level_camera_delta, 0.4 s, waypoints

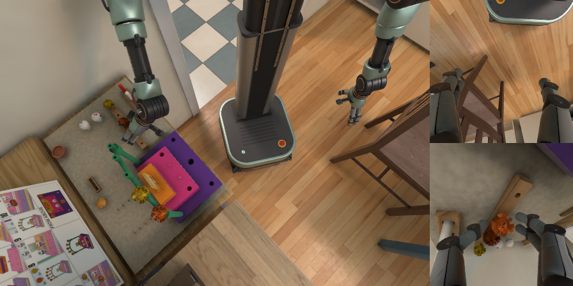R -351 764 293, -58 81 1, -30 -20 -93, 48, tips 0 -33 146, 12 32 147, -12 32 147. L 523 967 460, 11 99 6, -20 -4 98, 126, tips 0 75 145, 12 -74 147, -12 -74 147. Base. Camera 1592, -6 95 30, 100 7 0

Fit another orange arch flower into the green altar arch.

R500500500500500500488t500507500i500493500m500493500 L500500500500500500500 B500500500
